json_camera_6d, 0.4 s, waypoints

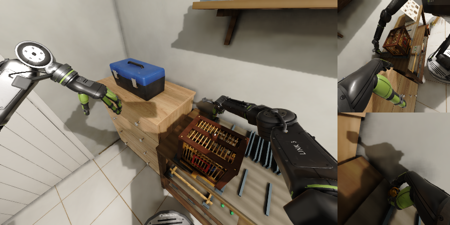R 338 25 837, 0 75 66, 47 -58 66, 18, tips 15 30 124, 24 62 125, 6 64 125, -10 41 58, -21 41 53. L -256 -3 436, 0 75 67, -100 5 -7, 96, tips 15 12 123, 21 -106 124, 4 -106 125, -13 -107 122, -28 -104 102. Base. Camera 1424, 0 -74 -67
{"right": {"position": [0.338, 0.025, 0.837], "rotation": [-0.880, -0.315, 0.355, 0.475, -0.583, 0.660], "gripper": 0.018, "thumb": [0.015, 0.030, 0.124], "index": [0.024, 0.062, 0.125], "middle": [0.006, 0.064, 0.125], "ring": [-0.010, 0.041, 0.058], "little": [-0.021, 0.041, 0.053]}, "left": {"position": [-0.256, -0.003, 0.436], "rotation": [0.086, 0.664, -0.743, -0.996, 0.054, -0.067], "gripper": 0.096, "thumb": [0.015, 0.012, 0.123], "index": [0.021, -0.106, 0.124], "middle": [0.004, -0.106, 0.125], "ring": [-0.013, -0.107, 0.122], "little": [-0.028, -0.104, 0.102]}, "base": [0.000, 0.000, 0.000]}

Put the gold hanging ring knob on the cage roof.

{"right": {"position": [0.310, 0.002, 0.780], "rotation": [-0.990, -0.097, 0.105, 0.143, -0.662, 0.736], "gripper": 0.003, "thumb": [0.017, 0.044, 0.120], "index": [0.022, 0.054, 0.123], "middle": [0.006, 0.059, 0.123], "ring": [-0.010, 0.042, 0.057], "little": [-0.021, 0.041, 0.052]}, "left": {"position": [-0.256, -0.003, 0.435], "rotation": [0.086, 0.664, -0.742, -0.996, 0.055, -0.067], "gripper": 0.096, "thumb": [0.015, 0.012, 0.123], "index": [0.021, -0.106, 0.124], "middle": [0.004, -0.106, 0.125], "ring": [-0.013, -0.107, 0.122], "little": [-0.028, -0.104, 0.102]}, "base": [0.000, 0.000, 0.001]}
